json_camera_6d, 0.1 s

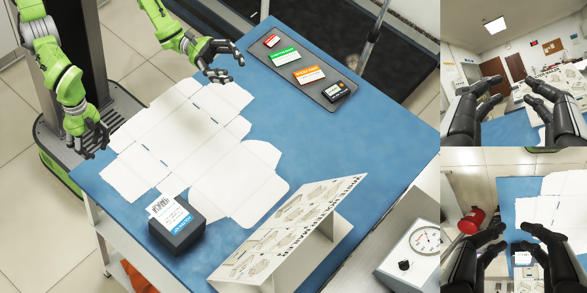R -345 3 1635, 13 67 74, 68 -60 43, 23, tips 18 -20 147, 18 19 146, -18 19 146, -18 -19 146. L 32 -214 1630, 71 45 -55, -59 80 -10, 36, tips 18 26 146, 18 -26 147, -18 -26 147, -18 26 147. Base. Camera 1581, 7 -53 -84
{"right": {"position": [-0.345, 0.003, 1.635], "rotation": [-0.726, -0.443, 0.525, 0.676, -0.600, 0.428], "gripper": 0.023, "thumb": [0.018, -0.020, 0.147], "index": [0.018, 0.019, 0.146], "middle": [-0.018, 0.019, 0.146], "ring": [-0.018, -0.019, 0.146]}, "left": {"position": [0.032, -0.214, 1.630], "rotation": [-0.395, -0.391, -0.831, -0.588, 0.803, -0.098], "gripper": 0.036, "thumb": [0.018, 0.026, 0.146], "index": [0.018, -0.026, 0.147], "middle": [-0.018, -0.026, 0.147], "ring": [-0.018, 0.026, 0.147]}, "base": [0.000, 0.000, 0.000]}

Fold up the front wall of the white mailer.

{"right": {"position": [-0.345, 0.002, 1.635], "rotation": [-0.726, -0.444, 0.525, 0.676, -0.600, 0.428], "gripper": 0.023, "thumb": [0.018, -0.020, 0.147], "index": [0.018, 0.020, 0.146], "middle": [-0.018, 0.020, 0.146], "ring": [-0.018, -0.020, 0.146]}, "left": {"position": [-0.007, -0.191, 1.655], "rotation": [-0.597, -0.224, -0.770, -0.610, 0.750, 0.255], "gripper": 0.036, "thumb": [0.018, 0.026, 0.147], "index": [0.018, -0.026, 0.147], "middle": [-0.018, -0.026, 0.147], "ring": [-0.018, 0.026, 0.147]}, "base": [0.000, 0.000, 0.000]}
